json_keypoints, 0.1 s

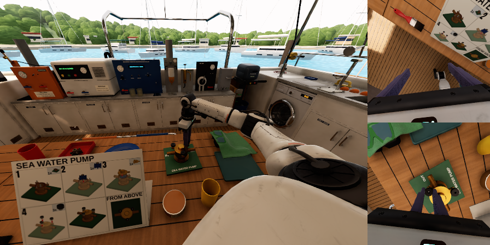R 497 -472 107, 1 0 -100, -33 94 0, 25. L 470 260 309, 0 0 -100, 0 -100 0, 128. Base. Head -46 33. Camera 133 -64 595, 58 -61 -54, -72 -69 0
{"right": {"points": [496.3, -472.1, 227.3, 504.9, -492.8, 107.3, 489.9, -450.6, 107.3]}, "left": {"points": [469.8, 259.9, 429.3, 469.7, 185.9, 309.4, 469.5, 333.9, 309.3]}, "base": [0.0, 0.0, 0.000], "head": [-0.804, 0.571]}

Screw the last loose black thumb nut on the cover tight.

{"right": {"points": [494.3, -471.8, 227.3, 492.6, -481.6, 107.3, 495.4, -461.6, 107.3]}, "left": {"points": [468.8, 260.1, 429.7, 468.8, 186.0, 309.8, 468.7, 334.0, 309.7]}, "base": [-0.1, 0.0, 0.000]}
